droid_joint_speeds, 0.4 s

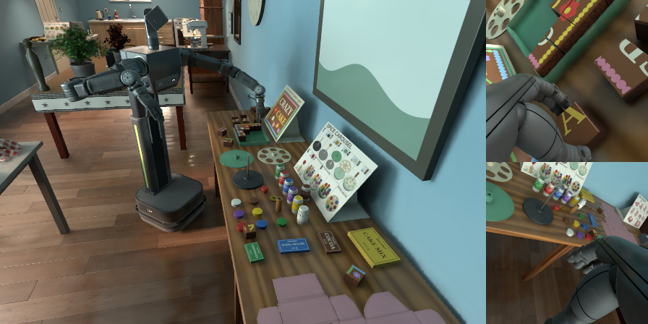R joints 126 104 -114 134 -108 71 -148, 392 -378 289, 0 0 -100, 100 0 0, 81, tips 13 -10 103, 18 89 104, 3 90 105, -11 90 102, -24 88 86. L joints 66 52 -90 53 112 -54 -66, 552 411 36, -14 20 -97, -56 79 25, 41, tips 13 -11 105, 20 -65 105, 5 -64 105, -8 -34 54, -18 -33 49. Torso joints 777. Base. Camera 1364 -1234 806, -42 74 -53, 87 50 2

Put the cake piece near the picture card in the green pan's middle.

[0.00, 0.00, 0.00, 0.00, 0.00, 0.00, 0.00, 0.00, 0.000, 0.000, 0.000, 0.000, 0.000, 0.000, 0.000, 0.000, 0.000, 0.000, 0.000, 0.000, 0.000, 0.000, 0.000, 0.25, 0.19, -0.07, 0.36, -0.12, -0.11, 0.31, 0.70, 0.000, 0.000, 0.000, 0.000, 0.007, 0.000, 0.000, 0.005, 0.000, 0.000, 0.000, -0.007, 0.002, 0.000, -0.003, 0.000, 0.000, 0.000, 0.000]
